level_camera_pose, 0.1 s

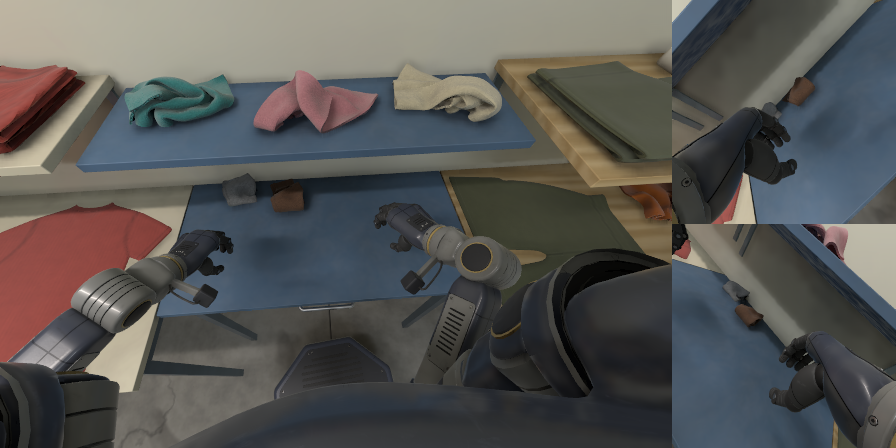R 119 500 282, -16 95 26, -50 -31 81, 42, tips 15 18 124, 21 75 125, 4 75 125, -13 76 122, -28 77 109. L -261 531 235, 3 98 18, -19 18 -97, 28, tips 15 -25 124, 21 -69 126, 4 -68 126, -12 -69 122, -28 -71 109. Base. Head -10 58. Camera 1463, 0 85 53, 100 0 0
R530625320484595526450469581042t500500500i500500500m500500500r500500500l500500500 L435633309503598518481518403028t500500500i500500500m500500500r500500500l500500500 B500500500 E500500

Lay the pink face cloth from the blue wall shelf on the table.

R530624320484595526450469581042 L435632309
